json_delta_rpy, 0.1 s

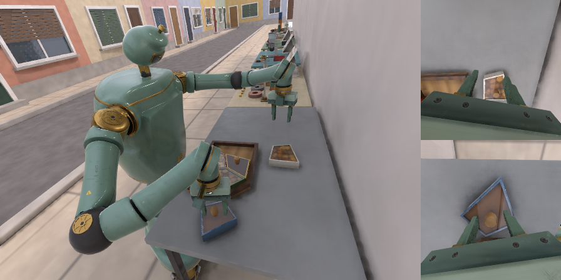R 422 -280 51, 0 0 -100, -97 -25 0, 55. L 600 198 143, 0 0 -100, 97 -26 0, 55. Base. Camera 604 -649 561, -34 79 -52, 94 32 -14

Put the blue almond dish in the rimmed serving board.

{"right": {"position": {"x": -0.5, "y": -0.1, "z": 0.2}, "grip": 0.14}}
